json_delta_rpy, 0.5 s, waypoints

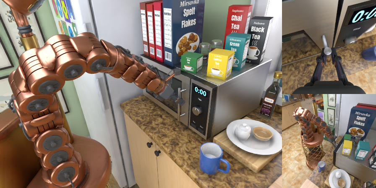R 482 332 172, 61 34 -72, 49 -87 0, 14. Camera 506 -399 657, -23 82 -52, 97 21 -9

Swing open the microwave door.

{"arm": {"position": {"x": -1.9, "y": -1.4, "z": 0.4}, "rotation": {"roll": 0.0, "pitch": 0.0, "yaw": -0.2}, "grip": 0.01}}
